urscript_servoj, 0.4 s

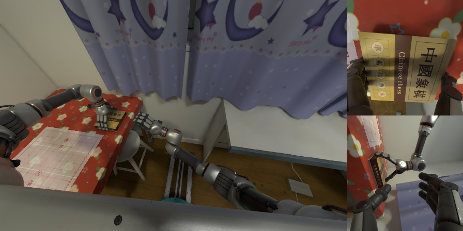R joints 23 -3 -61 64 -24 31 42, 516 247 113, 23 95 22, -7 -21 98, 61, tips 0 -40 145, 23 38 147, 0 38 147, -23 38 147. L joints 64 58 -80 66 -96 74 3, 583 480 26, 0 -2 -100, 100 -8 0, 126, tips 0 85 139, 23 -83 140, 0 -83 140, -23 -83 141. Torso joints 605. Base. Head 5 50. Camera 126 6 651, 64 6 -76, 9 -100 0
servoj([0.4073, -0.0590, -1.0643, 1.1225, -0.4109, 0.5394, 0.7254]) # right
rq_move(132) # right
set_thumb([0.000, -0.040, 0.145]) # right
set_index([0.023, 0.038, 0.147]) # right
set_middle([0.000, 0.038, 0.147]) # right
set_ring([-0.023, 0.038, 0.147]) # right
servoj([1.1250, 1.0149, -1.3914, 1.1538, -1.6840, 1.2901, 0.0517]) # left
rq_move(0) # left
set_thumb([0.000, 0.085, 0.139]) # left
set_index([0.023, -0.083, 0.140]) # left
set_middle([0.000, -0.083, 0.140]) # left
set_ring([-0.023, -0.083, 0.141]) # left
set_torso([0.605])
set_base([0.000, 0.000, 0.0000])
set_head([0.0857, 0.8711])

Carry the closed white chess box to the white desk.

servoj([0.5058, -0.0571, -1.3220, 1.0855, 0.1079, 0.3999, 0.3750]) # right
rq_move(133) # right
set_index([0.023, 0.038, 0.146]) # right
set_middle([0.000, 0.038, 0.146]) # right
set_ring([-0.023, 0.038, 0.146]) # right
servoj([1.1222, 1.0120, -1.3920, 1.1485, -1.6830, 1.2875, 0.0490]) # left
set_thumb([0.000, 0.051, 0.151]) # left
set_index([0.023, -0.066, 0.147]) # left
set_middle([0.000, -0.066, 0.147]) # left
set_ring([-0.023, -0.066, 0.147]) # left
set_base([0.000, 0.000, -0.0003])
set_head([0.0838, 0.8716])
